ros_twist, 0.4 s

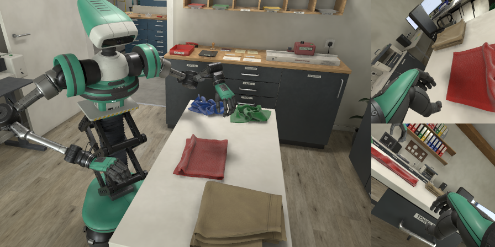R 486 -179 795, 47 37 -80, 64 49 60, 36, tips 15 21 124, 21 72 125, 4 72 125, -13 73 121, -27 75 109. L 505 357 952, 5 0 -100, -98 18 -5, 40, tips 15 -19 124, 21 -74 125, 4 -75 125, -12 -75 121, -27 -77 109. Base. Camera 1321 -533 1520, -69 56 -47, 62 78 2

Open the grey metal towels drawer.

right_twist: {linear: {x: 0.010, y: -0.043, z: -0.068}, angular: {x: 0.04, y: -0.09, z: 0.00}}
right_gripper: {position: 0.036}
right_thumb: {thumb_x: 0.000, thumb_y: 0.000, thumb_z: 0.000}
right_index: {index_x: 0.000, index_y: 0.000, index_z: 0.000}
right_middle: {middle_x: 0.000, middle_y: 0.000, middle_z: 0.000}
right_ring: {ring_x: 0.000, ring_y: 0.000, ring_z: 0.000}
right_little: {little_x: 0.000, little_y: 0.000, little_z: 0.000}
left_twist: {linear: {x: 0.000, y: 0.000, z: 0.000}, angular: {x: 0.00, y: 0.00, z: 0.00}}
left_gripper: {position: 0.040}
left_thumb: {thumb_x: 0.000, thumb_y: 0.000, thumb_z: 0.000}
left_index: {index_x: 0.000, index_y: 0.000, index_z: 0.000}
left_middle: {middle_x: 0.000, middle_y: 0.000, middle_z: 0.000}
left_ring: {ring_x: 0.000, ring_y: 0.000, ring_z: 0.000}
left_little: {little_x: 0.000, little_y: 0.000, little_z: 0.000}
cmd_vel: {linear: {x: 0.000, y: 0.000}, angular: {z: 0.000}}
